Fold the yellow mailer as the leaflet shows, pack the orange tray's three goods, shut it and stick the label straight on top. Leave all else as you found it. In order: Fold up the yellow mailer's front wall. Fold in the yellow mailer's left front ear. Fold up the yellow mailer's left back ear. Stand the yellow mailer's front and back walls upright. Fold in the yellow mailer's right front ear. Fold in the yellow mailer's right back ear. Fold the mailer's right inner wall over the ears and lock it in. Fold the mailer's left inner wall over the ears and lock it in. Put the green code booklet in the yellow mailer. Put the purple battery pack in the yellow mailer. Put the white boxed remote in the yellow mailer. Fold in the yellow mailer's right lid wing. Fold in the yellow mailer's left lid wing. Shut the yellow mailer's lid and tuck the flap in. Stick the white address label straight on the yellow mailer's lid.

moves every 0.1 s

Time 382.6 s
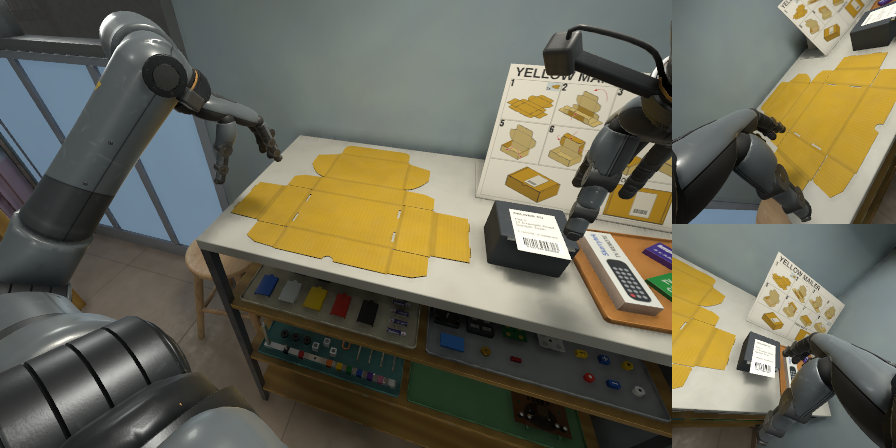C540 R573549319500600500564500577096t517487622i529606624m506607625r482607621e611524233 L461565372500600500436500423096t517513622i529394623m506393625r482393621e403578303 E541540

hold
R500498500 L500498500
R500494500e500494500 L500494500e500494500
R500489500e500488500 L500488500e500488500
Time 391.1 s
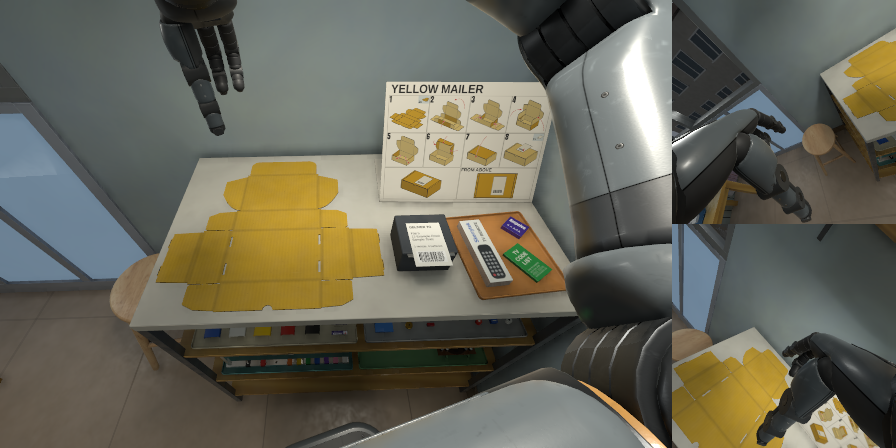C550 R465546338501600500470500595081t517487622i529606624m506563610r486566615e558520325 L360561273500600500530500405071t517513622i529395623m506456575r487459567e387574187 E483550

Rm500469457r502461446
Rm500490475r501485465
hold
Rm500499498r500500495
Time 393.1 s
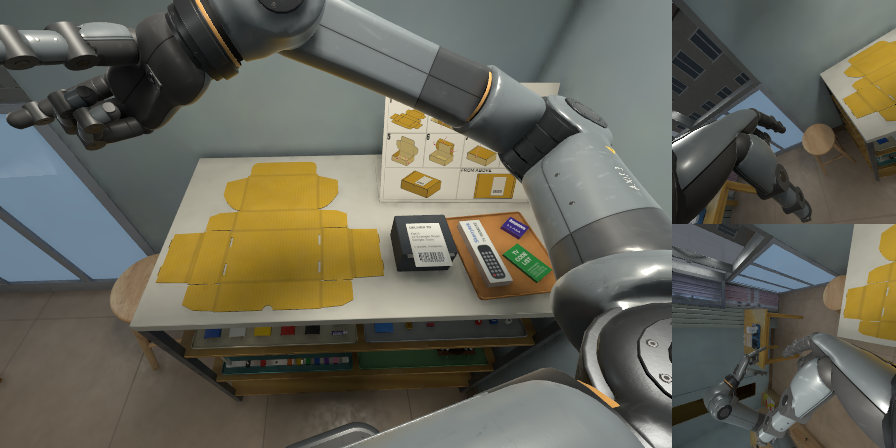C550 R442524304432480429442574535071t517487622i529605624m506543575r487540567e568553328 L360562273500600500530500405071t517513622i529395623m506456575r487459567e387574187 E483550

R503439537446508529500e499544494
R511449563443512527500e499544491
R519468585440515524500e499545488
R524494601437517520500e499545485
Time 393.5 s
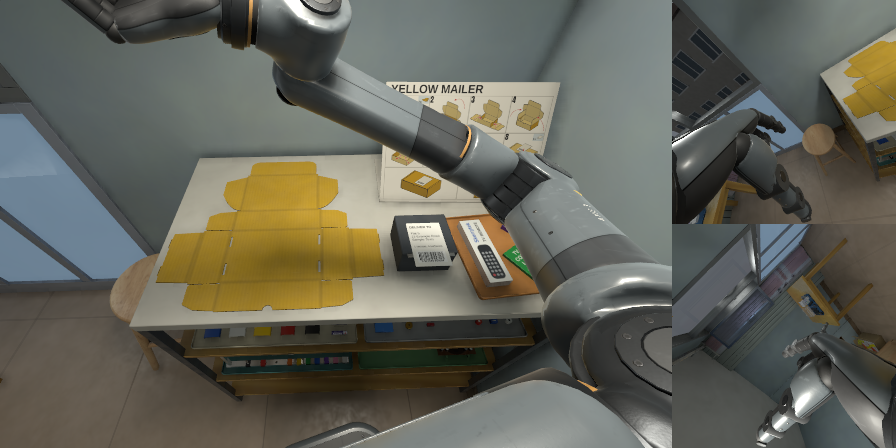C550 R447503336444418491418557489071t517487622i529605624m506543575r487540567e568571325 L360561273500600500530500405071t517513622i529395623m506456575r487459567e387574187 E483550

R528525611435518517500e499545482
R532557611434519513500
R533588599434518508500e499543476
R533614581433517505500e499541473
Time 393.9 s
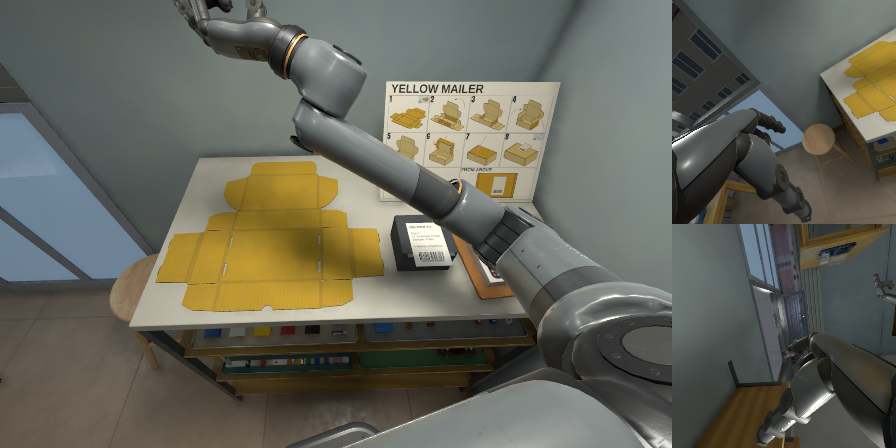C550 R462532385466448578406521473071t517487622i529605624m506543575r487540567e569588316 L360561273500600500530500405071t517513622i529395623m506456575r487459567e387574187 E483550

R530632555433514501500e499538471
R528633528436511500500e498532472
R530618512440510499500e498524478
R535584507448510500500e498511490
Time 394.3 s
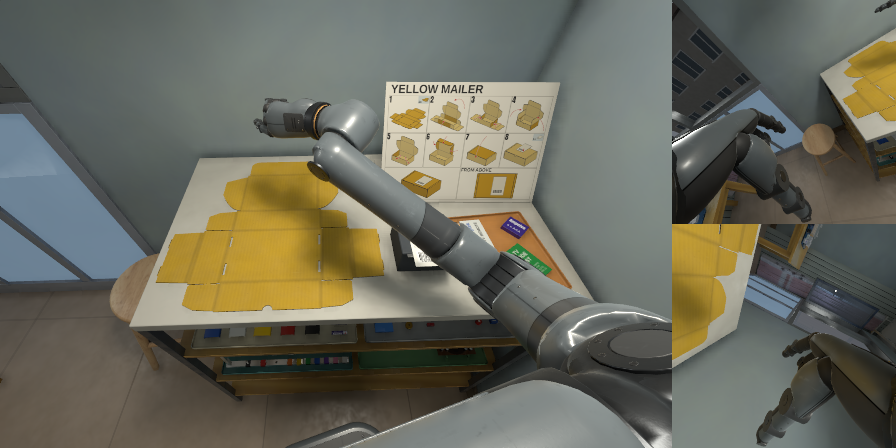C550 R476589397481534592402498480071t517487622i529605624m506543575r487540567e569602305 L360561273500600500530500405071t517513622i529395623m506456575r487459567e387574187 E483550

R537557504453510502500e498502498
R534538498458508503500e497498503
R529529491461505503500e497498504
R524521485464503503500e497497504
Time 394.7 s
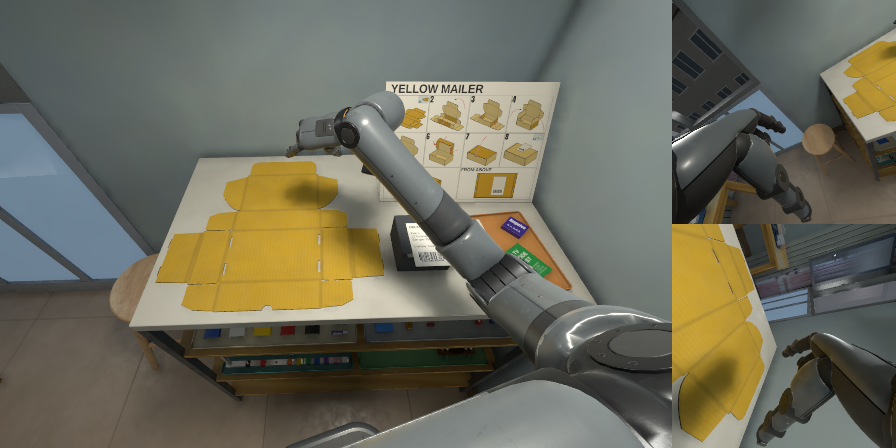C550 R490607394486581557401486495071t517487622i529605624m506543575r487540567e568603304 L360561273500600500530500405071t517513622i529395623m506456575r487459567e387574187 E483550

R520515481468501503500e498497504
R517509480472500502500e499497503
R515505480476499502500e499498503
R512501482480498503500e499498502
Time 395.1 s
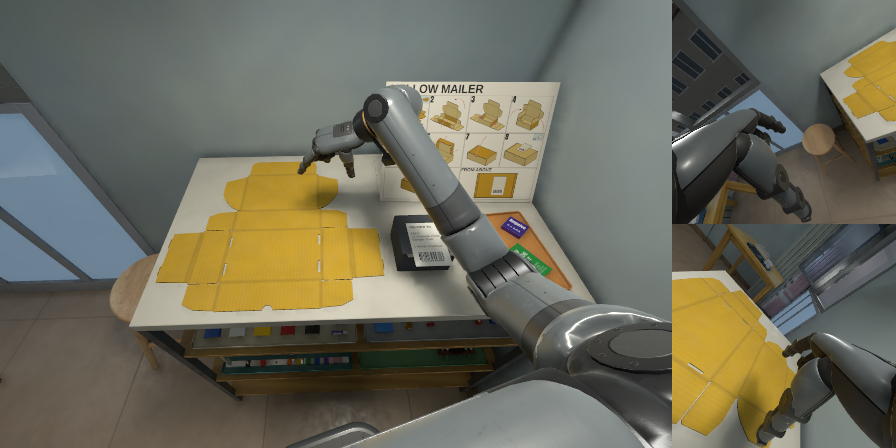C550 R497611384482596520402482501071t517487622i529605624m506543575r487540567e567602305 L360561273500600500530500405071t517513622i529395623m506456575r487459567e387574187 E483550

R510499484483497502500e499498502
R508498488487497502500e499498502
R506498491491498502500e499499501
R504499494494499501500
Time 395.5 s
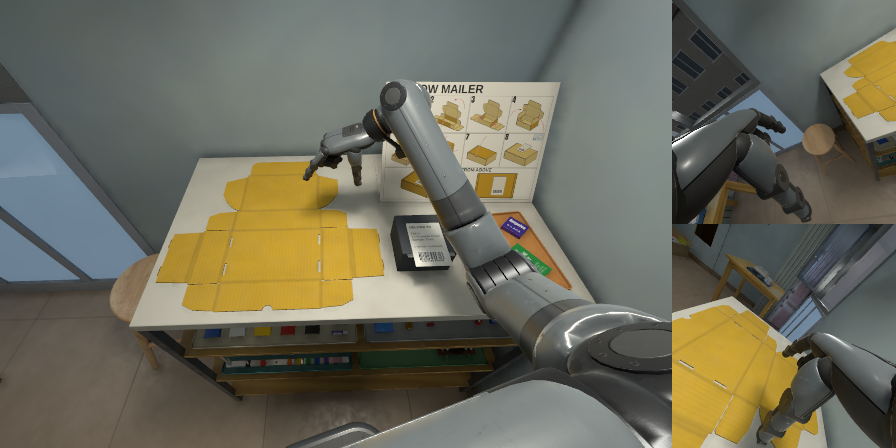C550 R500611378479598502402479501071t517487622i529605624m506543575r487540567e567602305 L360561273500600500530500405071t517513622i529395623m506456575r487459567e387574187 E483550

R502500497497499500500
hold
hold
R501508500t500502501i499494502 L507504505501504500500t500498501i499506502
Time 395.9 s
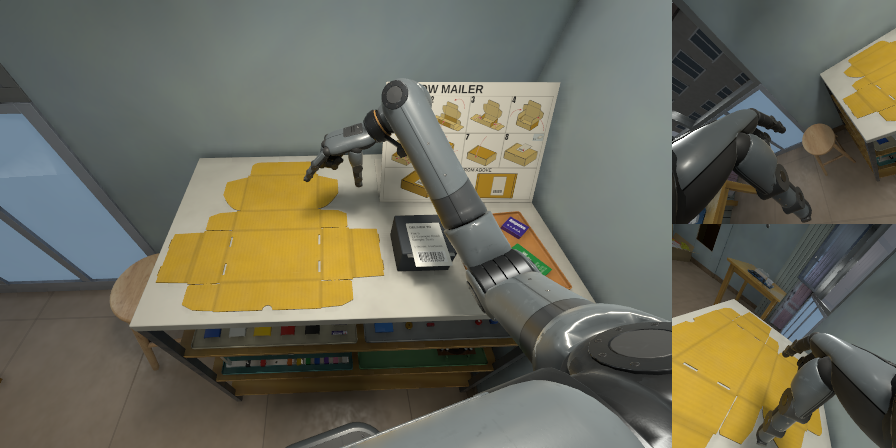C550 R501611377479598500402479501071t517487622i529605624m506543575r487540567e567602306 L360562273500600501529501404071t517513622i529395624m506456575r487459567e387574187 E483550

R503518500t500507502i499487502 L515510512501508500500t500493502i499513502
R505529500t500511502i499484499 L522515519502512500500t500489502i499516499
R506537501t500510501i499489497 L528519523503516500500t500490501i499511497
R506542500t500511498i500493493 L531522526503518500500t500489498i500507493
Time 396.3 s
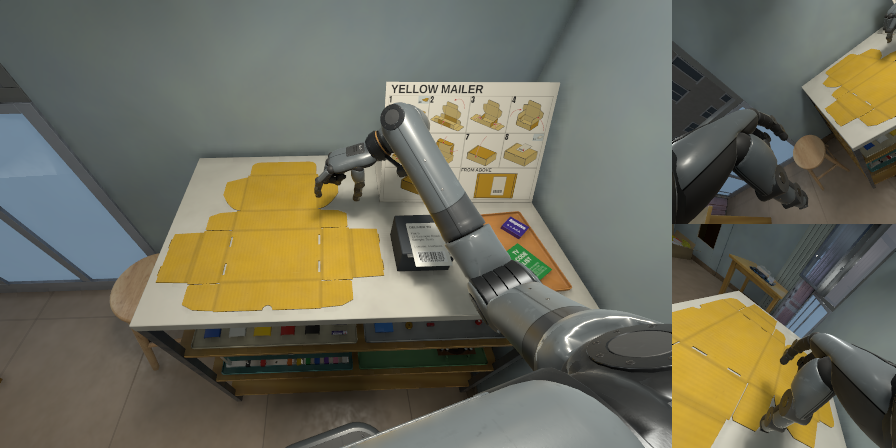C550 R503625378479598500402479501050t517499624i527588623m506543575r487540567e568604302 L370569282500600504509504400051t517501624i527412623m506456575r487459567e388577188 E483550

R506540500t500510493i500496493 L531522526503518499500t500490493i500504493
R504530500t500509495i500497499 L532522526503518499500t500491495i500503498
R503520500t500511502i499489497m500500498r500500498 L531522526504517499500t500489502i499511497m500500498r500500498
R501510500t500499501i500500499m500501500r500500499 L531523526504517499500t500501501i500500499m500500499r500501500
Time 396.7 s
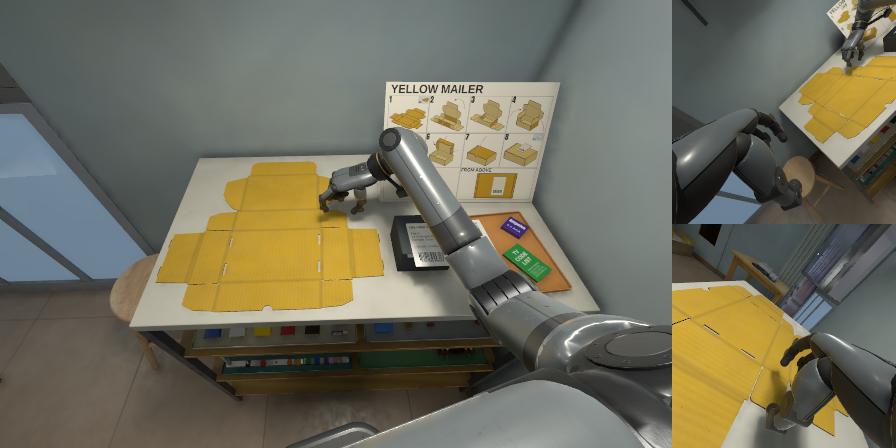C550 R505637378479598500402479501034t517511621i527579618m506543574r487540566e568607299 L384579295502600508482508402034t517489621i527421618m506456574r487459566e387580192 E483550

Rt500501498i500501500 L531524526503518499500t500500497i500499500
Rt500507497i500497501m500500499r500500499 L530525525503518499500t500494497i500503501m500500499r500500499
Rt500498497i500502499m500499500r500500501 L530527526504518498500t500502498i500498500m500500501r500499500
Rt500499500i500499499 L531529526504517498500t500500501i500501499
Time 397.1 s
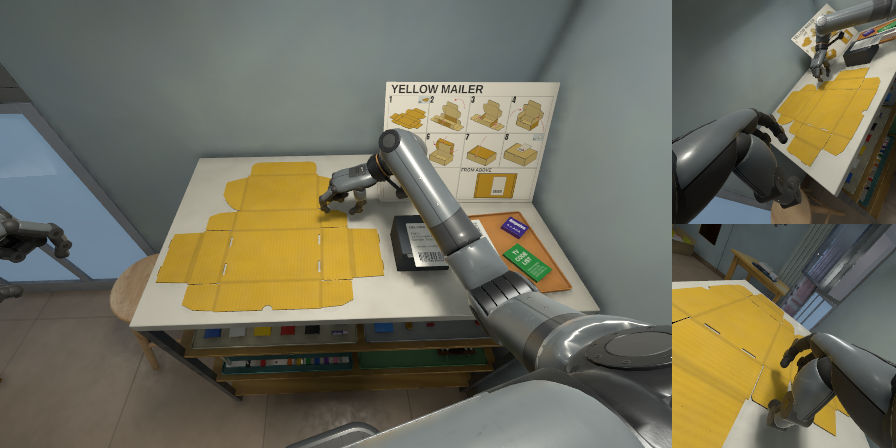C550 R504637378479598500402479501033t517512618i527580618m506543574r487540566e568607299 L398591306507599511456513411034t517489619i527420618m506456574r487460566e386582198 E483550

Rt500504500i500495498m500500498r500500499 L531530526503517498500t500496500i500504498m500500498r500500498
Rt500497498i500503500m500500501r500500501 L530530527503518498500t500488499i499511498r500500497
Rt500499500i500501500m500501500r500501500 L530531527503518498500t500490498i499508498m500500497
Rt500503500i500497500m500500498r500500498 L530532527503517498500t500507499i501493501m500500502r500500502
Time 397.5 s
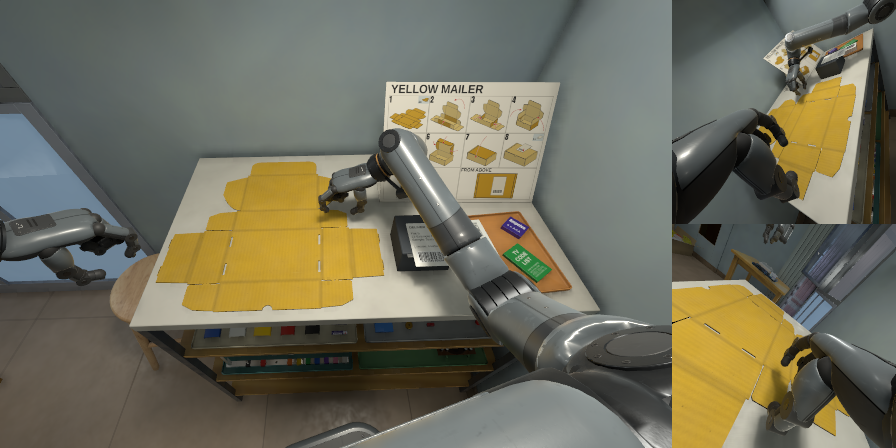C550 R504637378479598500402479501035t517510618i527581617m506544574r487541566e568607299 L412605318512599511434517426021t517480618i526428615m506456572r487459563e384585210 E483550

Rt500498498i500503500m500500501r500500501 L529532526503517498500t500511498i501488502m500500503
Rr500500501 L525536523503515498500i501490501
Rm500500502 L521542519503512498500r500500501
L512546511502507499500
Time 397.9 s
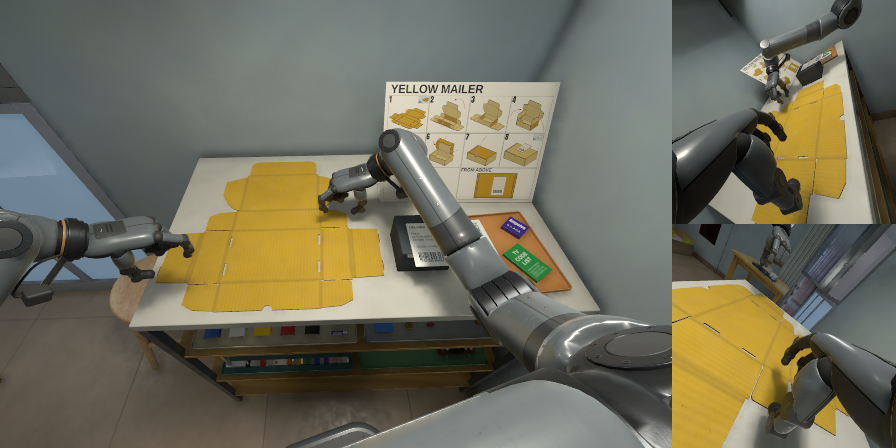C550 R504637378479598500402479501038t517509616i527584617m506544575r487541567e568607299 L422622328517598512421521442038t517491616i527416617m506456575r487460566e387592222 E483550

L505547504
L501538500
L500527500
L499513500
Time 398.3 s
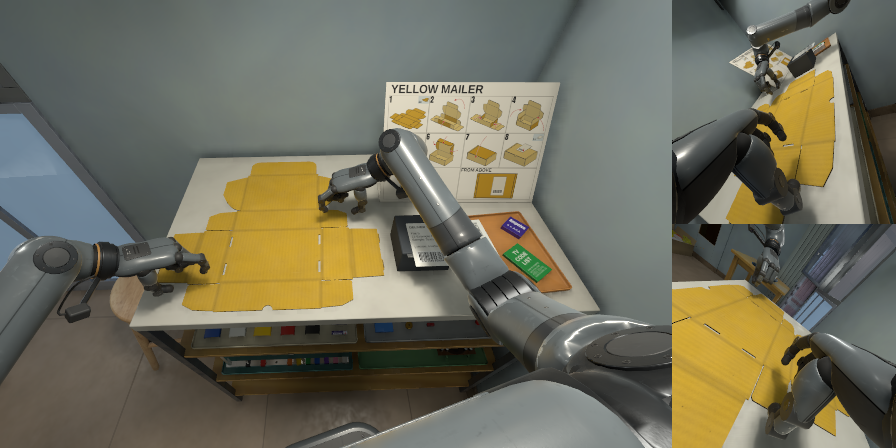C550 R504637378479598500402479501038t517509616i527584617m506544575r487541567e568607299 L423637328517598512420521443039t517491616i527416617m506456575r487460566e391597223 E483550

L500503500
hold
hold
R499508499 L500508500
R498516499 L500516501
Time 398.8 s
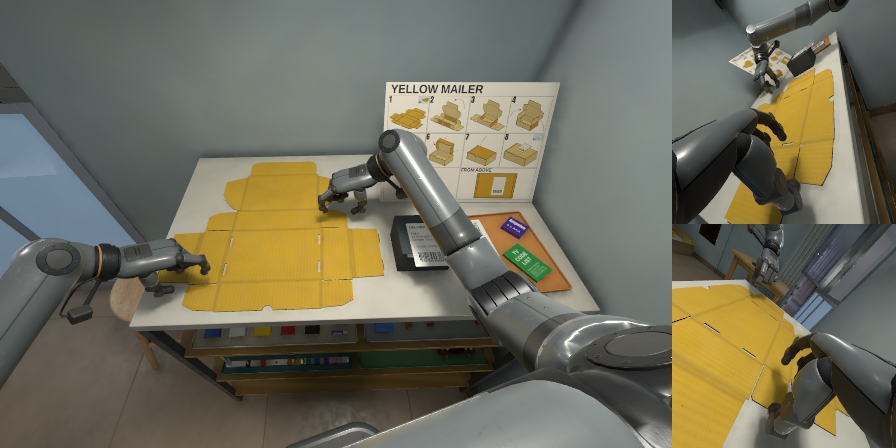C550 R504638378479598500402479501038t517509616i527584617m506544575r487541567e568607299 L423639328517598512421521443039t517491616i527416617m506456575r487460566e392598223 E483550

R498517499 L501517502
R497513500 L502513501
R495508499 L505508500
R493503500 L507503499
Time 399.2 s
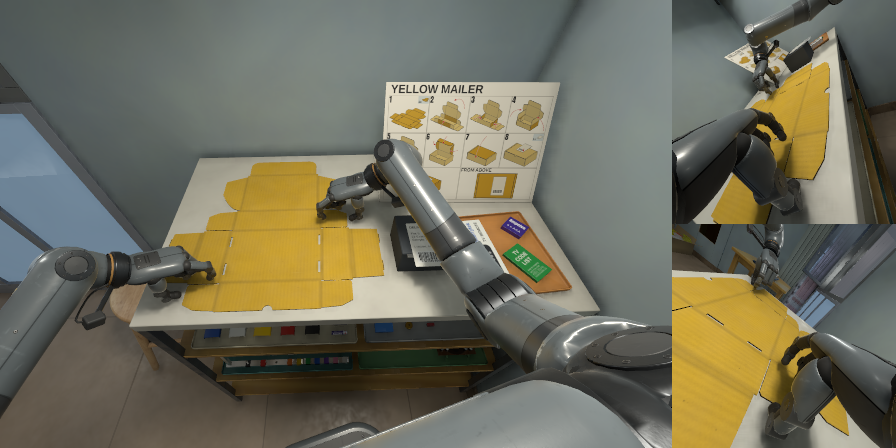C550 R503644377479598500402479501038t517509615i527584617m506544575r487541567e567608299 L424644329517598512420521443039t517491616i527416617m506456575r487460566e393600223 E483550

R492503504 L508501496
R492503510 L507501493
R490502515t499499501 L508501489
R487502518 L511501486
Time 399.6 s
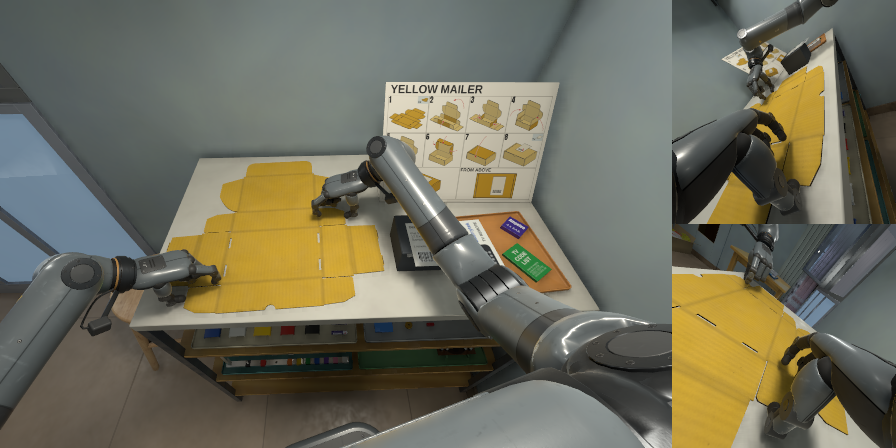C550 R499644381479598500402479501038t518509615i527584617m506544575r487541567e563606302 L428644326516598512420520443039t517491616i527416617m506456575r487460566e394600220 E483550

R486502519 L513501486
R486503518 L513501487
R487503515t498499501 L512501489t501501499
R491503511 L508501492
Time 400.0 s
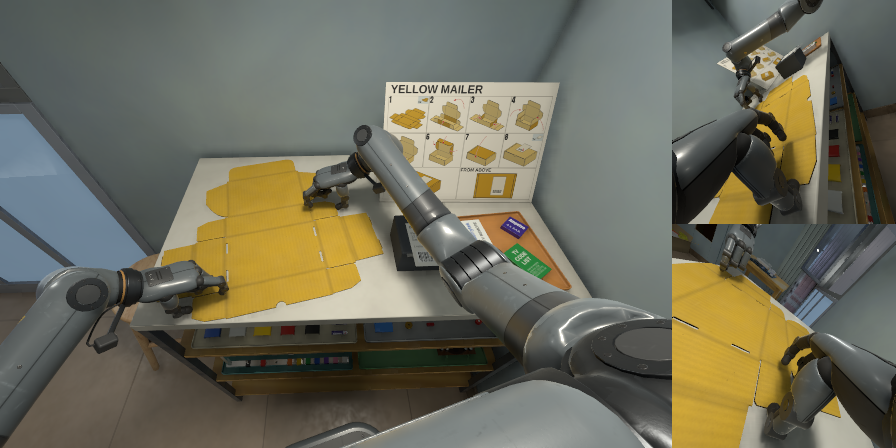C550 R493644389479598500402479501039t518508616i527584617m506544575r487541567e556600310 L433644320517598512420520443039t517491616i527416617m506456575r487460566e394600215 E483550

R499502508t497499500 L500500495
R506499506 L494496497
R507490504 L494487499t500500501
R505480501 L497478500t499502503i500497503
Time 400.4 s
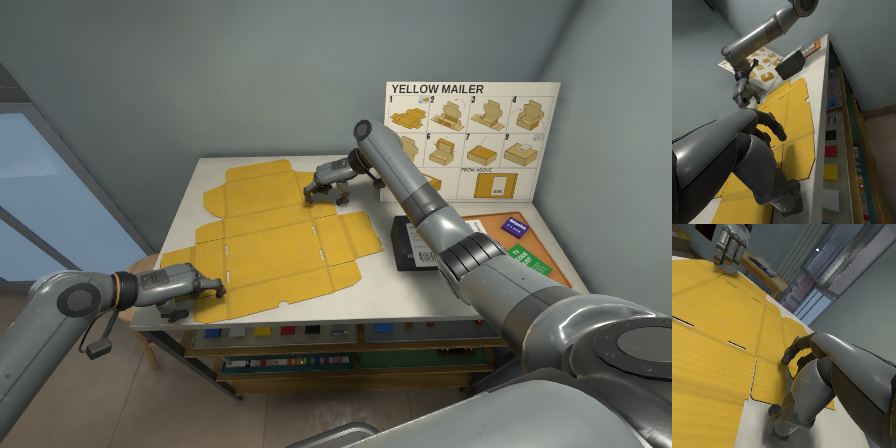C550 R495642391479598500402479501040t515508616i527584617m506544575r487541567e556598311 L432642318517598512421521443040t517492615i527416617m506456575r487460566e394599212 E483550

R508477495500499500500t501501500 L502478506499501501500t499506508i500496508
R514481490500497500500t502501500 L508485514499501502500t500512508i501488508
R524488484500495500500 L516493527498501503500t500514504i501485504
R533495476499493500500 L523499538497501504500t500513500i501486500
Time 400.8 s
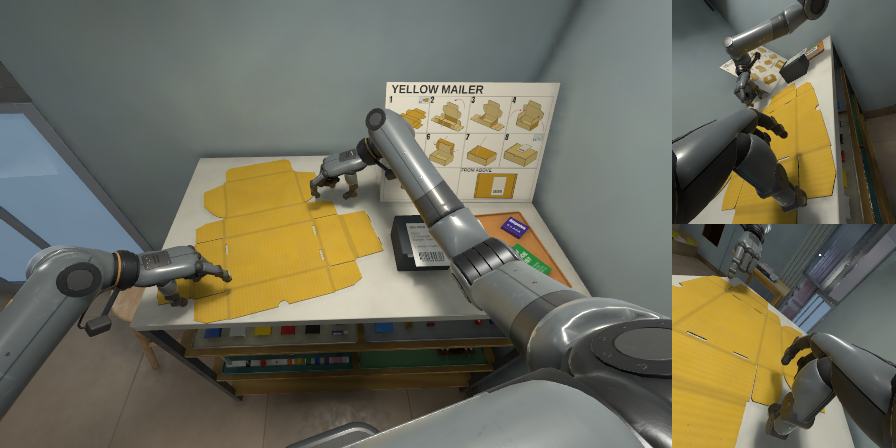C550 R501634387480598500402480497039t517509616i527584617m506544575r487541567e563600309 L435635324514598510419517444058t517504624i528403625m506456575r487460566e392598221 E483550

R538497472499492501500 L527501544496501505500t500508499i501492499
R538497472500492501500 L528501545496501506500t500505499i500497499
R531500477500493500500 L528501545497502506500
R522506483499494500500 L527501543498502506500
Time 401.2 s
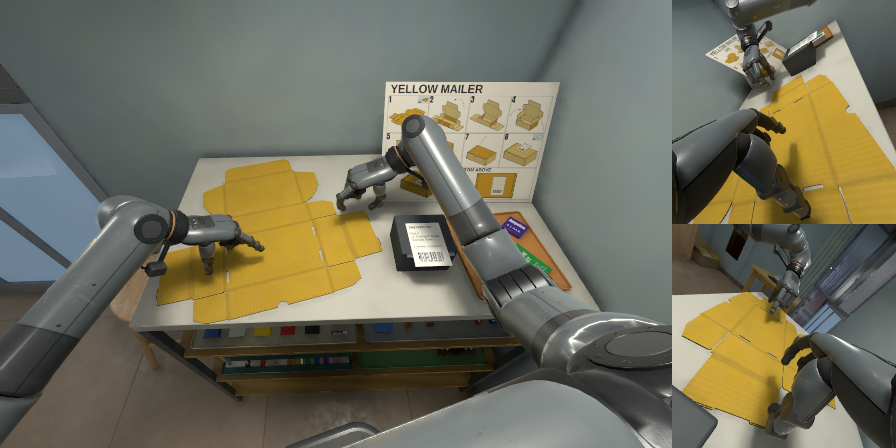C550 R516633375479598498403479486039t517509616i527584617m506544575r487541567e574604300 L447636344506600503417507445070t517512622i529395624m506456575r487460566e398599246 E483550

R512513491 L521501535498501504500
R504516497 L515501525499500503500
R500511499 L507501512
hold
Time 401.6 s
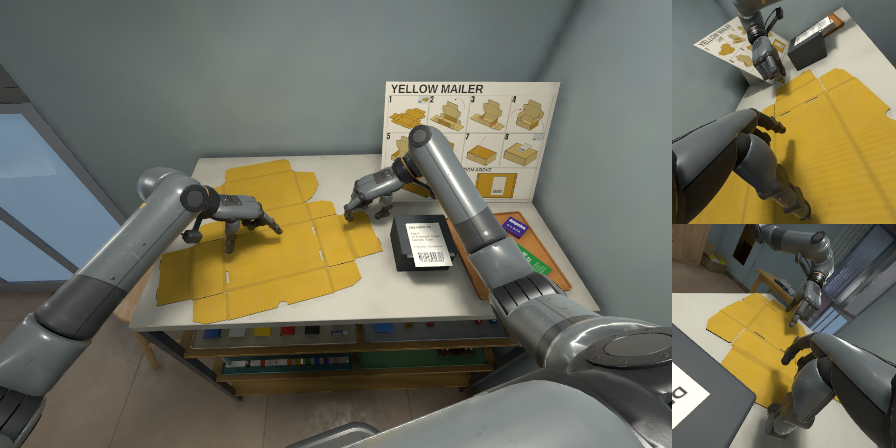C550 R519638372479598496404479483039t517509616i527584617m506544575r487541567e575606297 L454636355501600500416501446071t516513622i529395624m506456575r487460566e404596259 E483550

hold
L500499500500500500500
hold
hold
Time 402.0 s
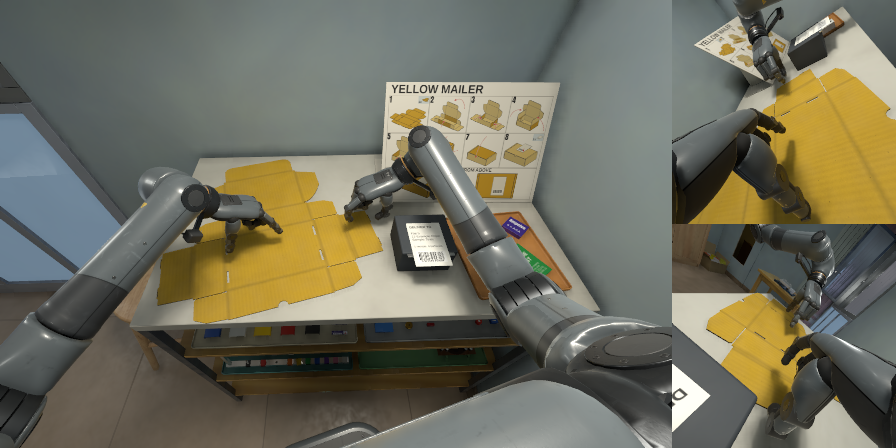C550 R519638372479598496404479483039t517509616i527584617m506544575r487541567e576606298 L454636355501600501416502445071t516513622i529395624m506456575r487460566e405596260 E483550

R501500496500501500500 L500508501500502500500
R502501492500503500500 L500516501500503500500
L500519500
R500501498 L500518500
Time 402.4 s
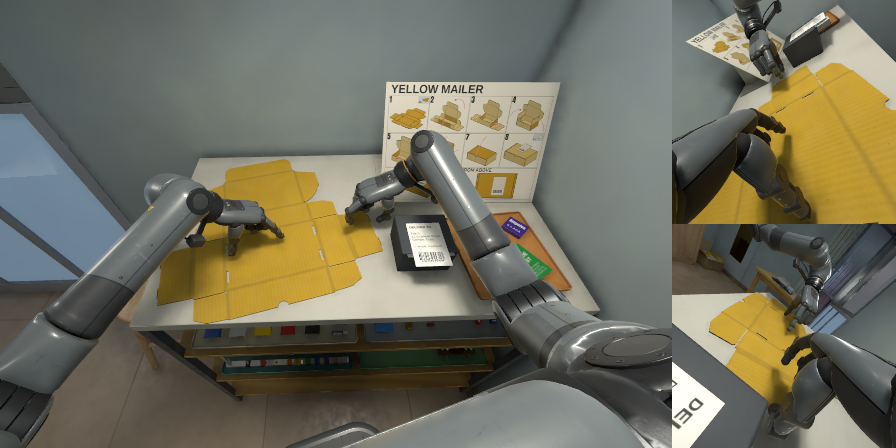C550 R520639370479598497403479486039t517509616i527584617m506544575r487541567e577607295 L454642356501600500415501448071t516513622i529395624m506456575r487460566e406597260 E483550

R498506500 L500516501
R497512500 L500514500
R497512499 L499511499
R496509499 Li500499500
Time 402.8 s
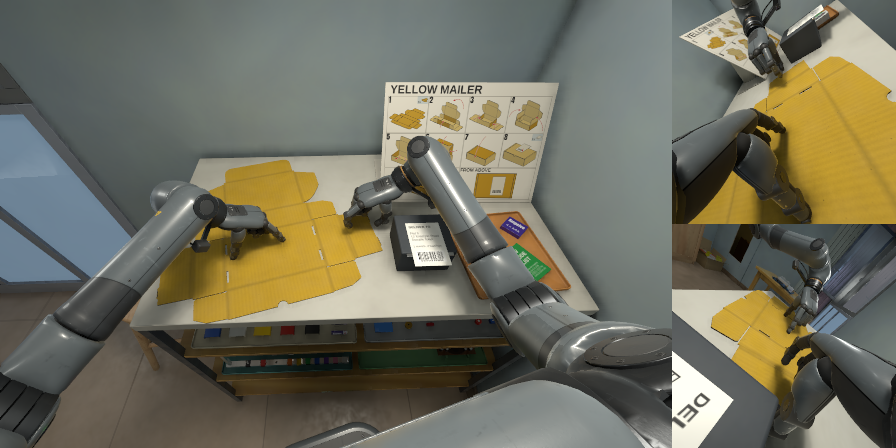C550 R519642370479598497403479486039t517509616i527584617m506544575r487541567e576608295 L454645357501600501415501448073t516515621i529395624m506456575r487460566e407598261 E483550

R494506500
R491503500 Lt501497501
R491501499
R491501499
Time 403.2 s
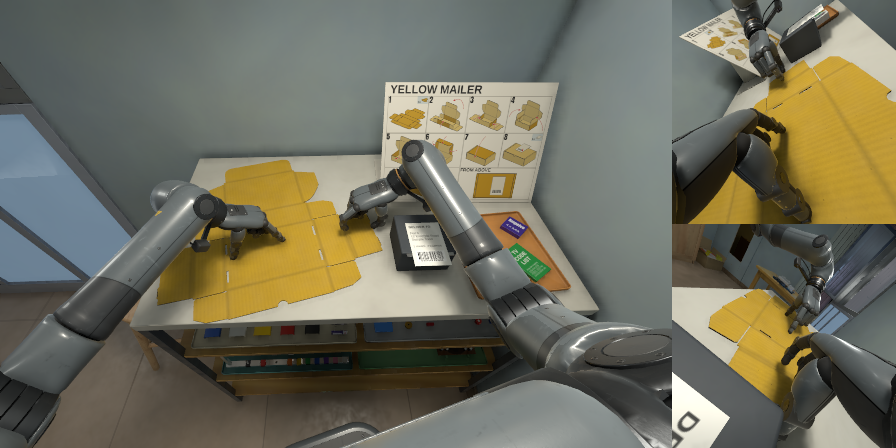C550 R516643370479598497403479486040t517507616i527584617m506544575r487541567e575608295 L454645357501600501415501448073t516515621i529395624m506456575r487460566e407598261 E483550

Lt501496501
hold
Rt501504499 Lt501495502
Li500499499
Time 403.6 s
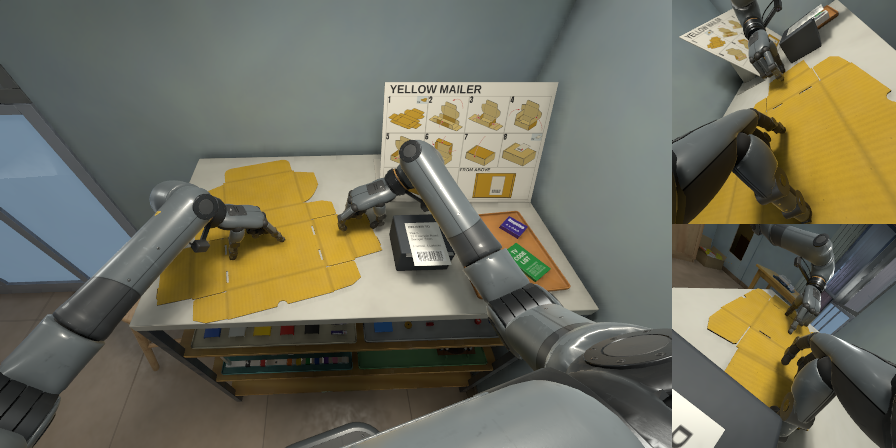C550 R516643370480598498403480486042t517506616i527584617m506544575r487541567e574608295 L453645357501600501415501448073t517515621i529395624m506456575r487460566e406598261 E483550

Rt501505499 Lt501494502
R495502500 Li500498499
R494500500t501506499
R493498500 Lt501493502i500499500
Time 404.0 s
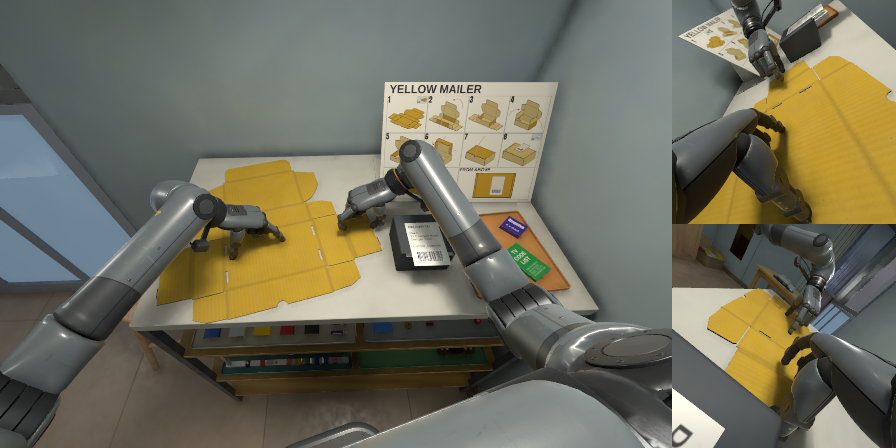C550 R515643370480598497403480486041t517506616i527584617m506544575r487541567e574608295 L453645356500600501415501448073t517515621i529394623m506456575r487460566e406598261 E483550

R493495500t501507498
R493492500 Lt502492503
R492489499t501507497 Li500501500
R490487499 Lt502491503i500502501
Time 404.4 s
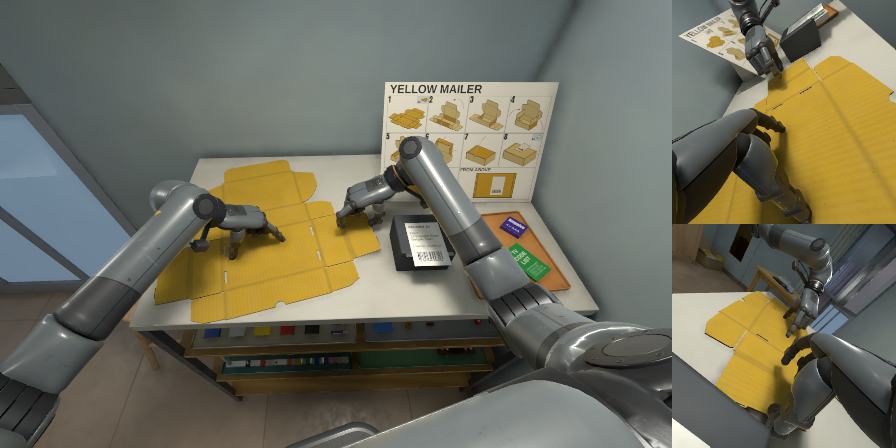C550 R514640369479598497403479486036t517511615i527584617m506544575r487541567e574608295 L453645356500600501415501448074t516515621i529394623m506456575r487460566e406598261 E483550

R491485499t500500499 Li500504501
R491483499t499497502e496501502 Li499506501
R491485499t499496502e495501502 L500510499t502492502i499506501
R490488499 L500510499t502491503i499507502
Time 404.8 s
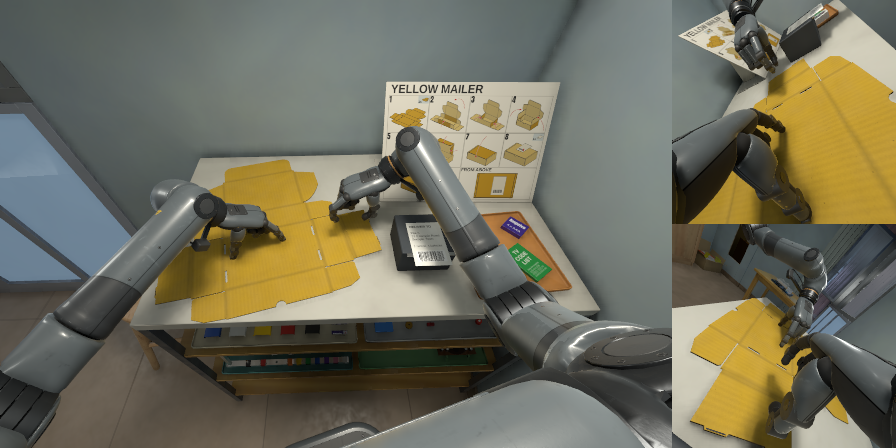C550 R510632368479598497403479486037t517510615i527584617m506544575r487541567e573608296 L454645357500600501415500448073t517515621i529394623m506456575r487460566e407598261 E483550

R496491500 Lt502490503i499509503
R505493502 Li499511503
R510491504 L499510499500500499500t503489503i499512503
R510488505 Lt503488503i499513503
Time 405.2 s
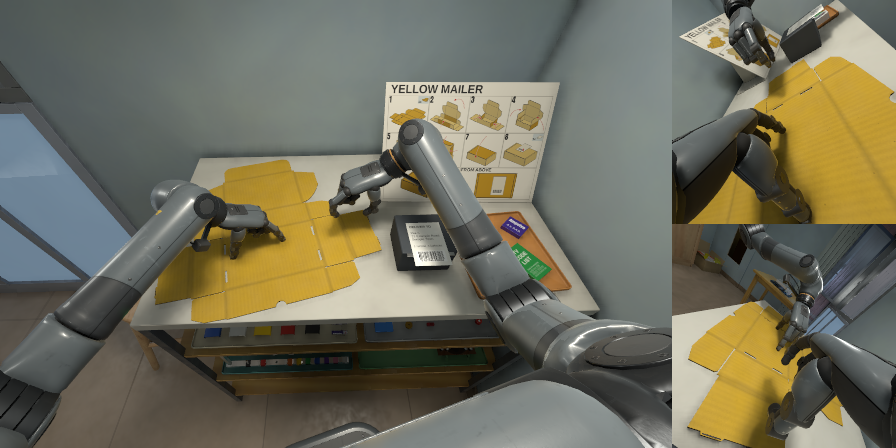C550 R511628368479598497403479486038t517509616i527584617m506544575r487541567e574607297 L454645357501600501415501448073t517516621i529396624m506456575r487460566e407598261 E483550

R504485503 Li499514503
R497483501 L498510498t503486504
R496489501 Lt502488503
Lt502490503
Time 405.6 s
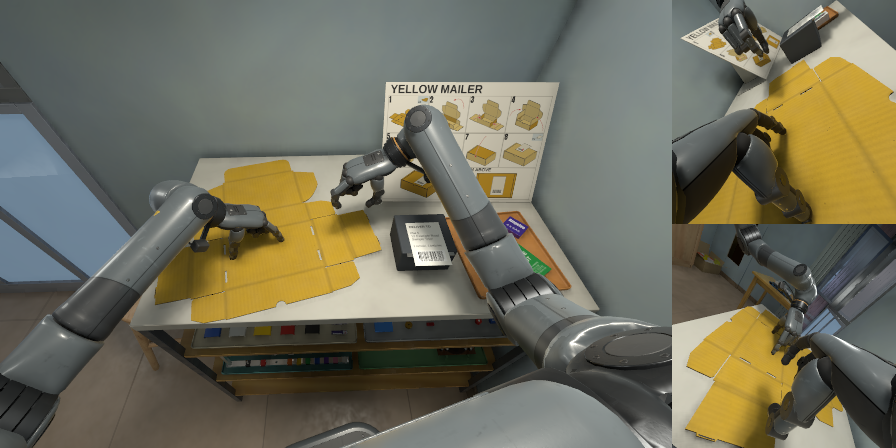C550 R512622368479598497403479486039t517509616i527584617m506544575r487541567e575606299 L454645357501600501415502448071t517515621i529398624m506456575r487460566e407598261 E483550

hold
Lt502492502
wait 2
R499501502 Lt501493502
R499502503 Lt501493501
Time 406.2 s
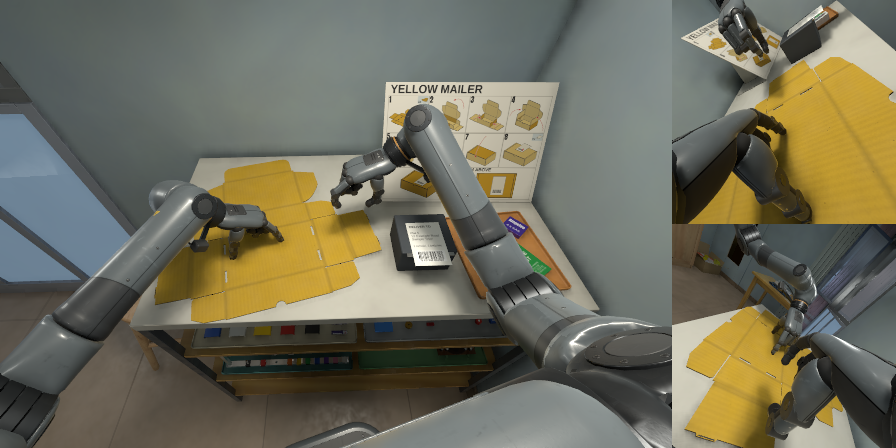C550 R512622368479598497403479486039t517509616i527584617m506544575r487541567e574606299 L454645357501600501415502448071t517515621i529399624m506456575r487460566e407598261 E483550

hold
hold
hold
Lt501494501
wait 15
R506511503
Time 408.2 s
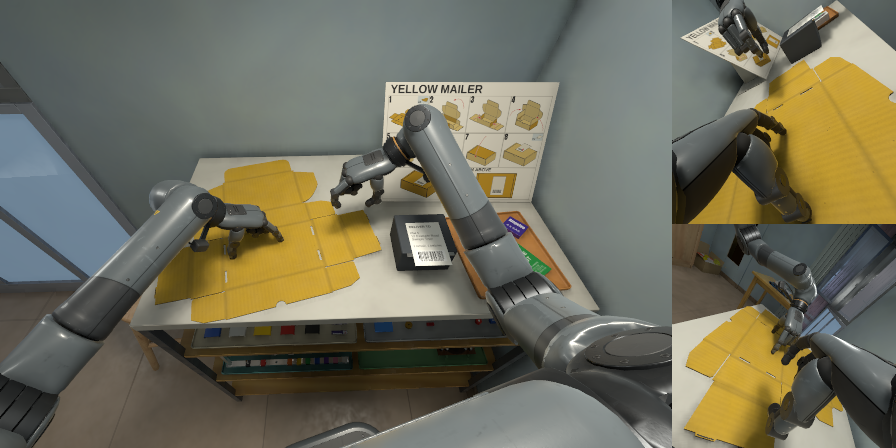C550 R512622369479598497403479486039t517509616i527584617m506544575r487541567e574606299 L454645357501600501415502448071t517514620i529399625m506456575r487460566e407598261 E483550

R513521505
R516528506
R514532506
R507533504
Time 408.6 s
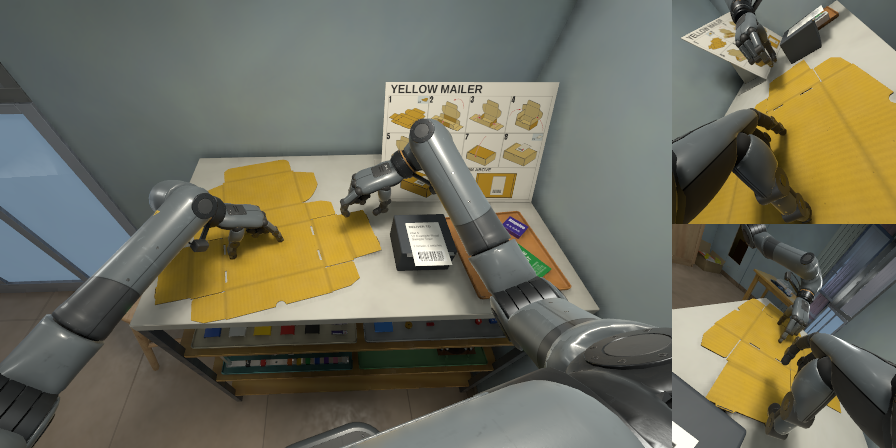C550 R518633370479598497403479486039t517509616i527584617m506544575r487541567e576607297 L453645357501600501415502448070t517514621i529399625m506456575r487460566e407598261 E483550

R500531501500500499500
R498524500
R497516501
R494509500
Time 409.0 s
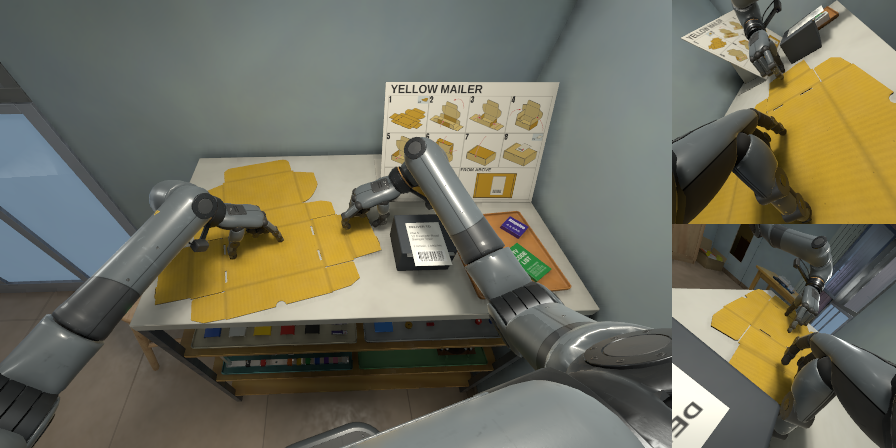C550 R518643370479598497403479486039t517509616i527584617m506544575r487541567e575608295 L454645357501600501415502448070t517514621i529399625m506456575r487460566e407598261 E483550

R491503499
R489502498
R489502499
R492503499t501502500
